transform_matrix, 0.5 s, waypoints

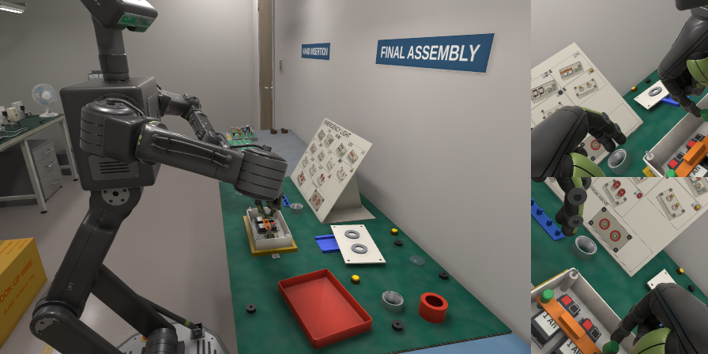R 406 -10 79, 0 0 -100, 97 25 0, 2, tips 15 34 124, 16 58 126, 6 44 69, -10 40 62, -21 40 56. L 391 135 119, 30 -27 -92, -87 33 -38, 61, tips 15 -9 125, 23 -85 126, 6 -84 125, -10 -40 66, -22 -39 60. Base. Camera 234 -902 564, 17 91 -37, 98 -19 -1
right matrix: -0.253 0.968 0.003 0.406 0.968 0.253 -0.001 -0.010 -0.002 0.003 -1.000 0.079; gripper: 0.002; thumb: 0.015 0.034 0.124; index: 0.016 0.058 0.126; middle: 0.006 0.044 0.069; ring: -0.010 0.040 0.062; little: -0.021 0.040 0.056
left matrix: -0.402 -0.866 0.299 0.391 -0.906 0.329 -0.266 0.135 0.132 -0.378 -0.916 0.119; gripper: 0.061; thumb: 0.015 -0.009 0.125; index: 0.023 -0.085 0.126; middle: 0.006 -0.084 0.125; ring: -0.010 -0.040 0.066; little: -0.022 -0.039 0.060
base: 0.000 0.000 0.000

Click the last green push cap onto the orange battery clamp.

right matrix: -0.252 0.968 0.004 0.407 0.968 0.251 0.023 -0.012 0.021 0.009 -1.000 0.052; gripper: 0.000; thumb: 0.016 0.039 0.123; index: 0.017 0.053 0.124; middle: 0.006 0.043 0.069; ring: -0.010 0.040 0.061; little: -0.020 0.040 0.056
left matrix: -0.399 -0.867 0.299 0.391 -0.907 0.327 -0.264 0.135 0.131 -0.377 -0.917 0.119; index: 0.023 -0.085 0.125; little: -0.021 -0.039 0.060
